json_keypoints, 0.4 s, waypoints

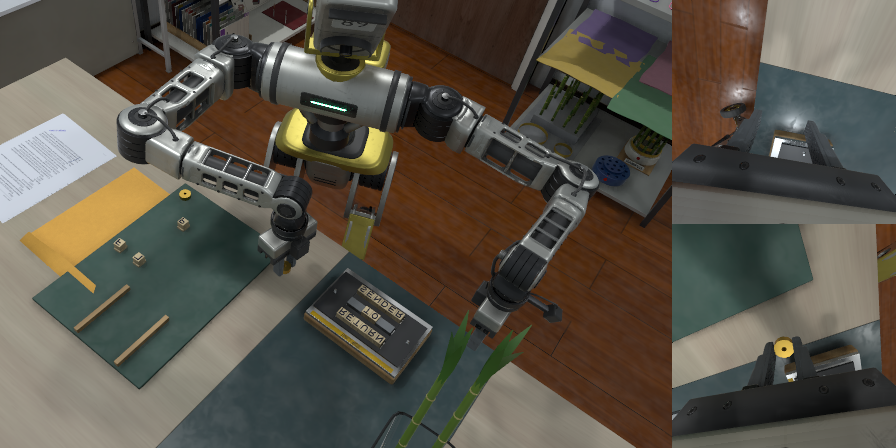R 367 -3 84, -1 0 -100, -85 53 0, 24. L 420 399 120, 0 0 -100, 91 -41 0, 60. Base. Camera 1051 139 1075, -64 -5 -77, -23 97 13
{"right": {"points": [367.7, -2.9, 204.4, 385.7, -15.1, 84.3, 347.9, 8.3, 84.6]}, "left": {"points": [419.3, 399.2, 240.5, 456.3, 382.8, 120.6, 383.1, 415.5, 120.4]}, "base": [0.0, 0.0, 0.000]}

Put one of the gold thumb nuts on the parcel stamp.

{"right": {"points": [369.9, 93.9, 203.7, 388.4, 87.7, 83.5, 350.0, 100.3, 83.8]}, "left": {"points": [419.2, 399.5, 240.4, 456.2, 382.9, 120.6, 383.0, 415.6, 120.3]}}
